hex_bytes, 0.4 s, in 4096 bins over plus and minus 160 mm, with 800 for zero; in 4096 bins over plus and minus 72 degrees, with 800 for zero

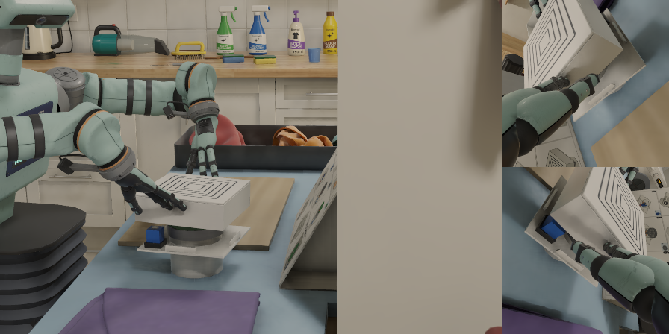R -191 459 1354, 11 97 -21, 61 9 78, 42, tips 57 74 73, 30 124 77, 6 133 80. L -89 455 1695, 22 97 13, -7 -12 99, 39, tips 58 -74 73, 29 -121 80, 5 -130 84. Base. Camera 1400, -1 25 97, 100 2 0

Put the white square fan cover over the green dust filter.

87C8269C17D47E48197108008008008008008007FA7FF8058587DA96C7EE7DB7FD71B8008008007FC7FB7ED7FD80C811800800800
